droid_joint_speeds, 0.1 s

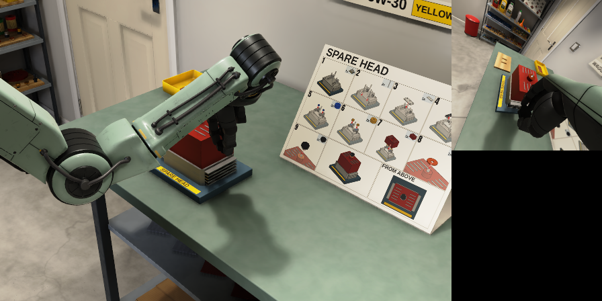R joints 28 32 85 38 -106 -67, 643 -155 174, 1 -1 -100, 60 80 0, 26, tips 20 35 148, 31 80 150, 8 80 149, -13 51 67. Torso joints 752. Base. Camera -167 -759 785, 68 51 -53, 59 -80 0

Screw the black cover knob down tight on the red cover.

[-0.36, 0.27, -0.26, 0.06, -0.13, -0.12, 0.90, 0.000, 0.000, 0.000, 0.000, 0.000, 0.000, 0.000, 0.000, 0.000, 0.000, 0.000, 0.000, 0.000, 0.000, 0.000, 0.00]
